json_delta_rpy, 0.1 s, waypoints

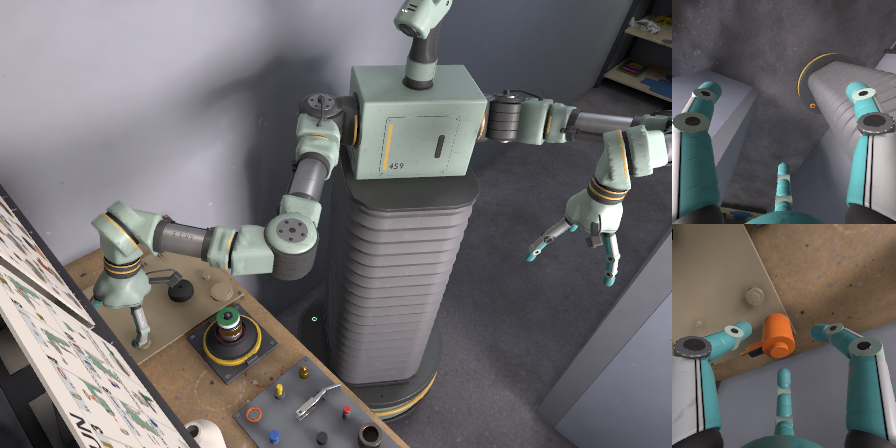R 406 -629 122, 16 -20 -97, 94 -26 21, 73, tips 0 -49 147, 36 21 146, -37 21 146. L 404 239 262, 0 0 -100, 0 -100 0, 142, tips 0 82 147, 71 -41 147, -71 -41 147. Base. Camera 974 -329 929, -71 13 -69, 13 99 5

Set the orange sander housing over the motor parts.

{"right": {"position": {"x": 4.3, "y": -45.9, "z": -5.0}, "rotation": {"roll": -2.1, "pitch": -2.5, "yaw": -2.9}, "grip": 0.50, "thumb": {"thumb_x": 0.0, "thumb_y": 1.0, "thumb_z": 0.0}, "index": {"index_x": 5.0, "index_y": 3.0, "index_z": 0.0}, "middle": {"middle_x": -5.0, "middle_y": 3.0, "middle_z": 0.0}}, "left": {"position": {"x": 0.0, "y": 0.2, "z": 0.0}}, "base": {"forward": -0.1, "left": -0.8, "turn_left": 0.0}}
